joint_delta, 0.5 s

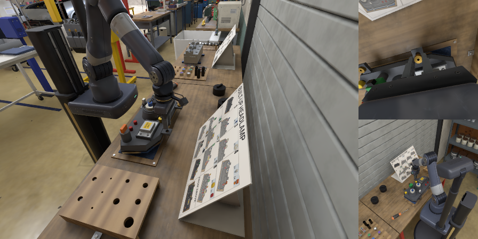R joints 26 38 90 0 52 -24, 464 -196 966, 0 0 -100, -3 -100 0, 21. Torso joints 561. Base. Camera 649 -701 1417, -20 76 -63, 97 23 -3

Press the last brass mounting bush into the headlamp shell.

R500526509500466500479 B500500500
